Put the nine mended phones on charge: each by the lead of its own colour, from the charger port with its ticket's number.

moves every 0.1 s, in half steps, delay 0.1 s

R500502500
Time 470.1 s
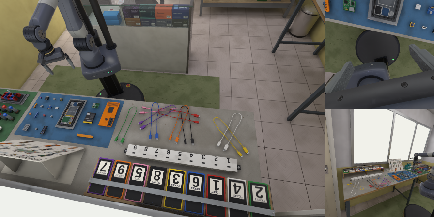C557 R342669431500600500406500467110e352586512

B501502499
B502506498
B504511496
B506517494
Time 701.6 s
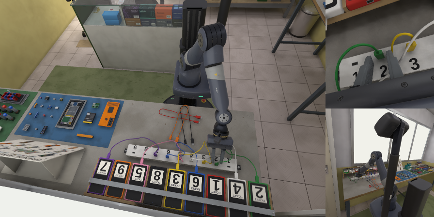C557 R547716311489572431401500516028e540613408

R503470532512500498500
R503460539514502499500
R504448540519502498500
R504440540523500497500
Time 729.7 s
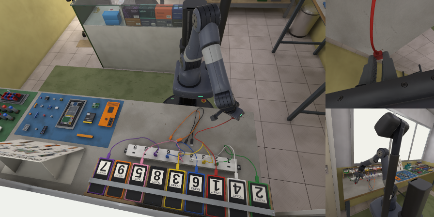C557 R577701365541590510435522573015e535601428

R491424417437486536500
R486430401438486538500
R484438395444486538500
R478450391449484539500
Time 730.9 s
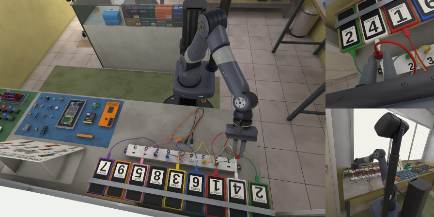C557 R562687307492573432402507520015e542606419

R497588505498496507500
R500582510498498504500
R502568512498500504500
R502552512500500503500
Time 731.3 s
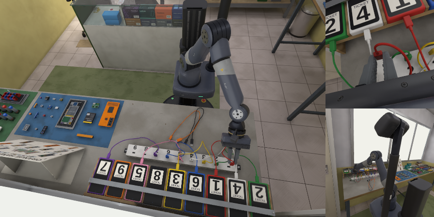C557 R561705306490571430401502516015e545612411

R501532507
R499518506
hold
R500502503
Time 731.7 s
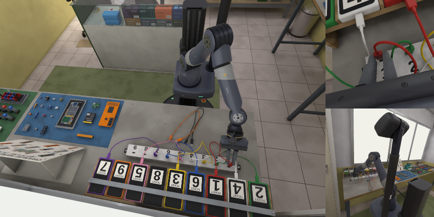C557 R562712307489571430401501516015e547614407

hold
hold
R498506501
R498510501
R498510501
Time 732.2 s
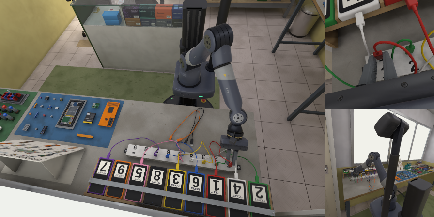C557 R562713307489571430401500516015e547614407

R497510503
R497510503
R498512501
R498518501
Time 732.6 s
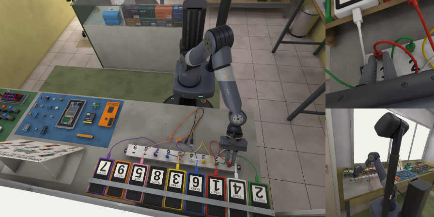C557 R562715307489571430401500516015e547615406

R497524500
R497526500
R497526497
hold
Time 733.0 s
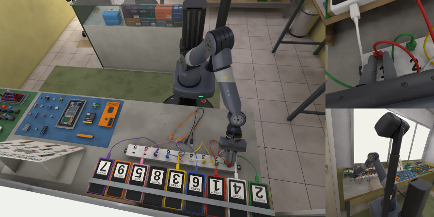C557 R562717307489570430401501516015e548616405

hold
R497512500
R497502503
R497498503
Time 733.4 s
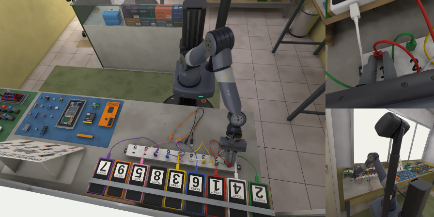C557 R562717307489570430401500516015e548616405

hold
hold
hold
R498500501498500501513
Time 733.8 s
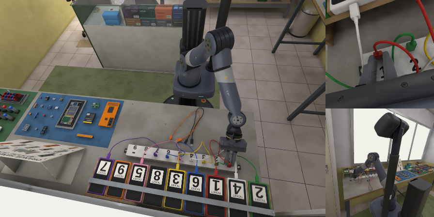C557 R562717307489571431401501516015e548616405

hold
R498500501500500500500
hold
R498500504
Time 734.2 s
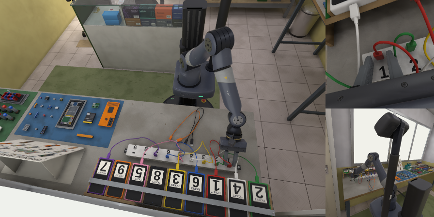C557 R562717307489571430401500516028e548616405

R499496508502500499500
R500490513504500499500
R502480522507500499500
R504468533512500498500
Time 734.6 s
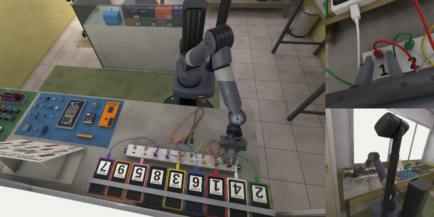C557 R562715309489572432401500516028e547615406

R504454543516500497500
R504444546520500496500
R501432543526500497500
R498426538527502496500
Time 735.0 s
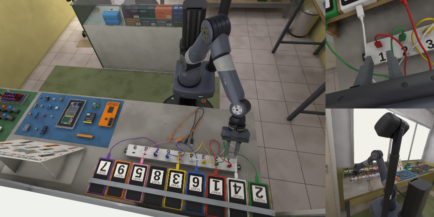C557 R563704318490581442401500516028e545609415

R481432536526506494500
R459444539525512493500
R430462547519520495500
R405480554513526497503
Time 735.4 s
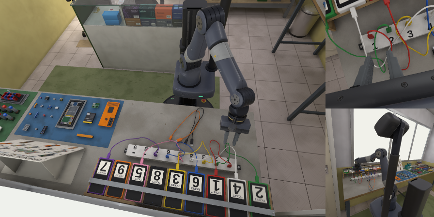C557 R557690326491591458403501523028e539604423

R390492561510528497500
R384500567509530498500
R391512563506530501500
R399524557503528500500
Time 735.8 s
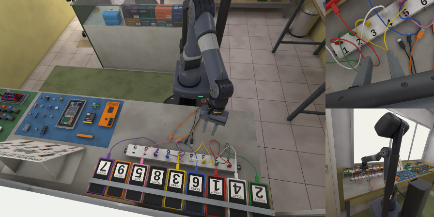C557 R534689339485593467410501543031e532599433

R420536545503520500500
R441542532503514500500
R466536518501510502500
R482528510501506502500
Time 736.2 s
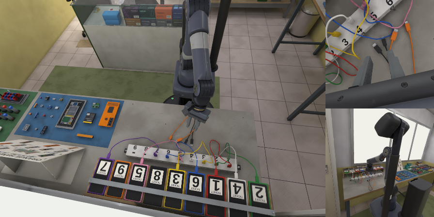C557 R518696348481594472417500555031e528598438

R492516506
hold
hold
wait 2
R500502500
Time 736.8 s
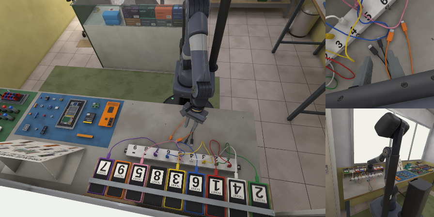C557 R517698349480594472417499556031e528598437

R499504498
hold
R500502500
hold
hold
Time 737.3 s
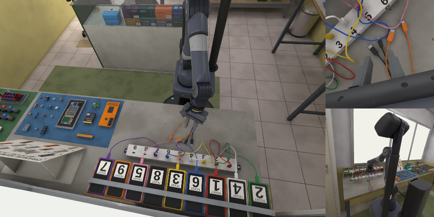C557 R517699348480594472417499556031e528599436

R496516498500500500497
R493534495500498500492
R490558488500496500500
R487576485500494500496
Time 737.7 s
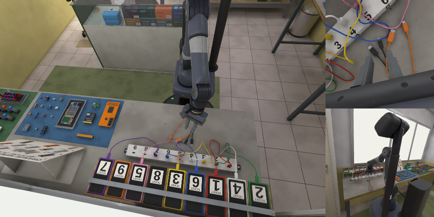C557 R517702348480594472417499556023e528599434

R486584483500494500500
R487578485
R491564489500496500500
R494546492
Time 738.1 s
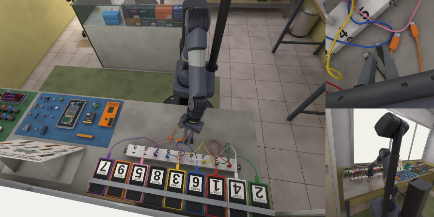C557 R514719344481594472415499553019e527604421

R496528495
R499516498
R498508501
hold
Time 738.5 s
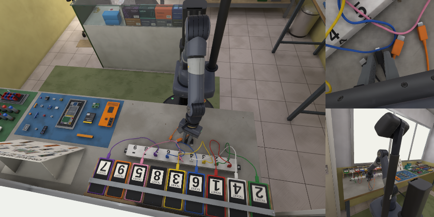C557 R513726342482594472414499552019e526607415

hold
hold
hold
R498500501499500498481
hold
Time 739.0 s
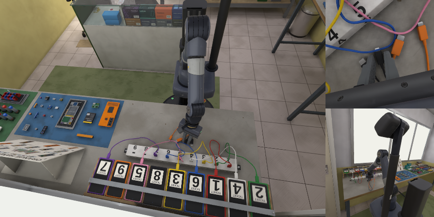C557 R513726342482594472414499552019e526607415

hold
hold
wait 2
R503500503
R506494508498500501500
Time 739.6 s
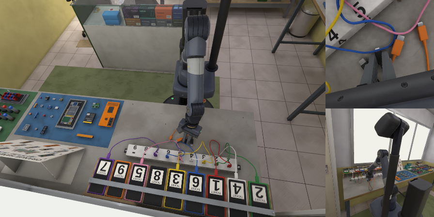C557 R513726342482594471414500552012e526607415

R511478514497500503500
R520460518495498504500
R526432520493496504500
R529412520491494505500
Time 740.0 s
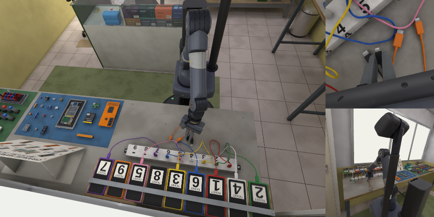C557 R517719345481593468414499551012e527604420

R525400521488494507500
R515394521486492509500
R492396528485492507500
R467404529485492507500
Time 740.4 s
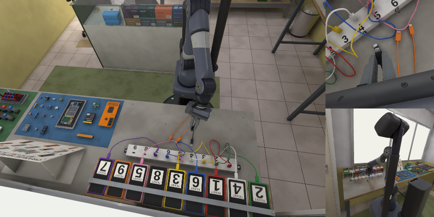C557 R521696350478588458411499546012e529598441

R446422519488492507500
R430438500492492506500
R428464469500490503500
R431484440507488499500
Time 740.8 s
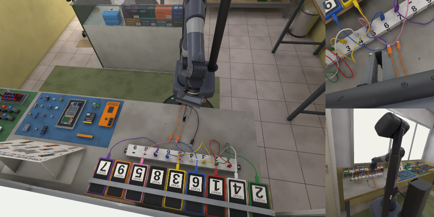C557 R509680352477584450408499540012e527596458

R434500420513488497500
R437510410515488496500
R439514410515488496500
R443512415512488495500
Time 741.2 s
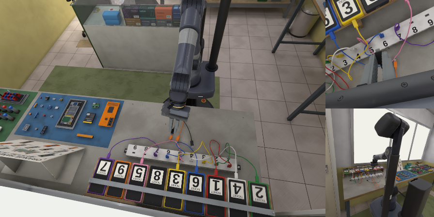C557 R495680334484589458405498531012e523598440

R449512422512488495500
R455514429511488494500
R462522441507490496500
R469534453506492498500
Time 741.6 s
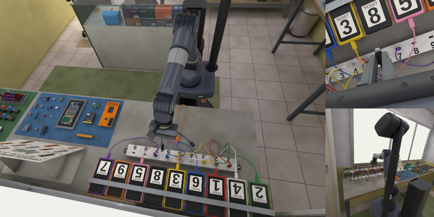C557 R484683317492593465403500523012e515606418

R481552467504494499500
R488566482502494499500
R494566492
R497554497
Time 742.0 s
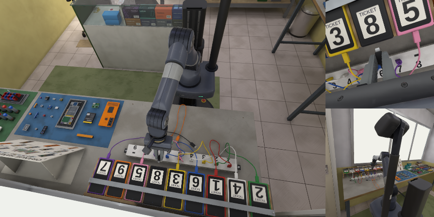C557 R480695311494594467402500518012e510614407

R500536500
R501520502500498500500
R501508502
hold
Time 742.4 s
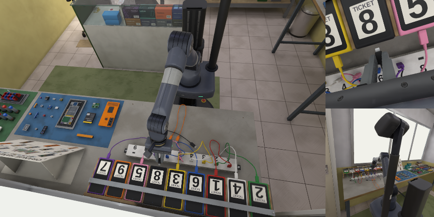C557 R480702310495594467401500517012e509616404

hold
R500500503
hold
R500500503
R501500504
hold
R500500503
hold
